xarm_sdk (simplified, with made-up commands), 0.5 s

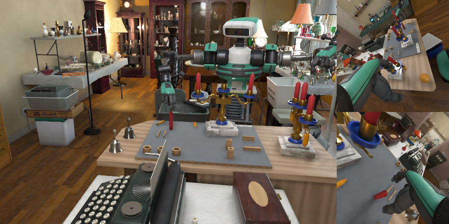R 575 -373 161, -1 0 -100, 90 43 -1, 79, tips 15 -1 125, 23 91 125, 6 96 125, -10 40 67, -21 39 60. L 423 414 372, -2 3 -100, -53 85 4, 76, tips 15 -1 124, 24 -92 125, 6 -93 125, -10 -40 66, -21 -39 59. Base. Camera 1972 -55 609, -92 -22 -32, -23 97 0
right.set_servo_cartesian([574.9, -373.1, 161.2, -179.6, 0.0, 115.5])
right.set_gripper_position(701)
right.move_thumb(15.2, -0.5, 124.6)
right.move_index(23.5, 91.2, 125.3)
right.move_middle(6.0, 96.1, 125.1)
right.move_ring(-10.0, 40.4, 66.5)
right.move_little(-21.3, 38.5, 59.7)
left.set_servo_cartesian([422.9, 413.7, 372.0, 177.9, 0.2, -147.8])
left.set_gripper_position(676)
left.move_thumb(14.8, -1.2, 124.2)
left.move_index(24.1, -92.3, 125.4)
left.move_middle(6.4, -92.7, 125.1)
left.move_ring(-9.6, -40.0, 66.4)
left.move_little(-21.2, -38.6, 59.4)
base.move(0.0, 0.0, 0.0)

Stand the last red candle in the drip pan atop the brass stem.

right.set_servo_cartesian([575.1, -373.1, 152.8, -179.6, 0.0, 115.5])
right.set_gripper_position(426)
right.move_thumb(14.9, 13.0, 124.7)
right.move_index(23.5, 75.7, 125.4)
right.move_middle(6.0, 79.5, 125.1)
right.move_ring(-10.4, 40.3, 66.0)
right.move_little(-21.0, 38.5, 59.5)
left.set_servo_cartesian([422.9, 413.8, 372.0, 177.9, 0.2, -147.8])
left.set_gripper_position(674)
left.move_thumb(15.0, -1.5, 124.2)
left.move_index(24.2, -92.2, 125.5)
left.move_middle(6.4, -93.3, 125.1)
left.move_ring(-9.6, -39.9, 65.7)
left.move_little(-20.7, -38.6, 58.9)
base.move(-0.1, 0.0, 0.0)
